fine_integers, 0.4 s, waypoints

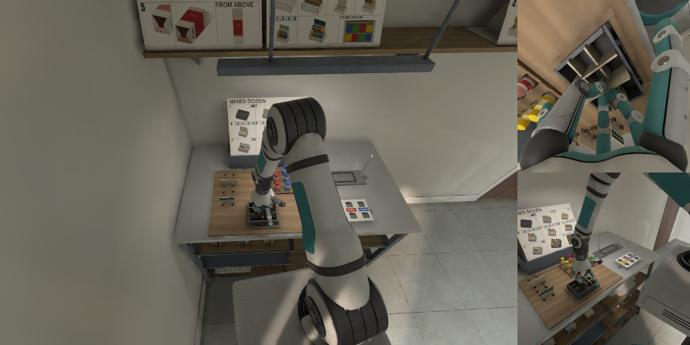R 532 65 79, 0 -1 -100, 12 99 -1, 3, tips 0 -8 146, 98 -32 141, 6 8 147, -6 8 147, -97 -32 141. Base. Camera 19 174 961, 63 -11 -76, -17 -99 0
53162,6544,7897,-1956,-31342,202,252,0,-787,14575,9796,-3151,14061,641,759,14741,-643,761,14737,-9719,-3187,14051,0,0,0

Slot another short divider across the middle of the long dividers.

53202,6557,6853,-1957,-31341,201,0,0,-789,14526,9768,-3146,13998,592,761,14693,-595,764,14689,-9711,-3191,14053,4,-1,0
